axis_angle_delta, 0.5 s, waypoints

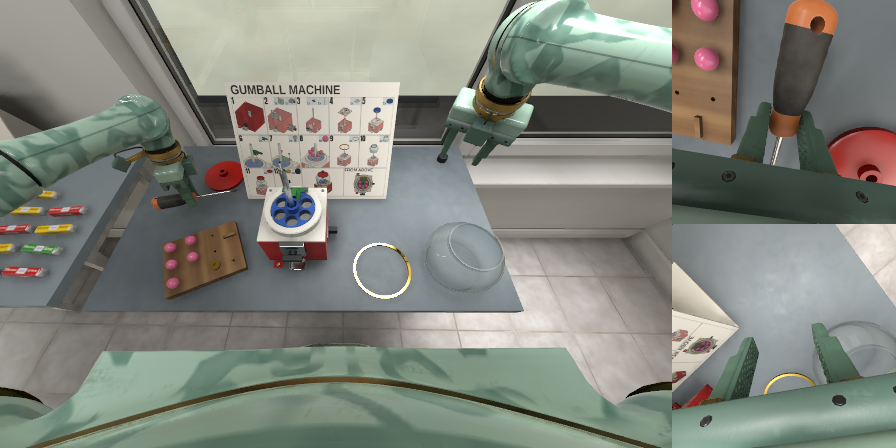R 518 -264 228, 18 -11 -98, -50 -87 0, 54. L 524 382 73, -19 3 -98, 94 30 -17, 26. Base. Head 0 60. Camera 158 0 556, 50 0 -86, -1 -100 0

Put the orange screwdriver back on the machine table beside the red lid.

right position: 0.0 0.0 0.0
left position: 2.3 2.7 -5.1; rotation: 0.01 -0.44 -0.90 20.9; gripper: 0.0
base: 0.0 0.0 0.0
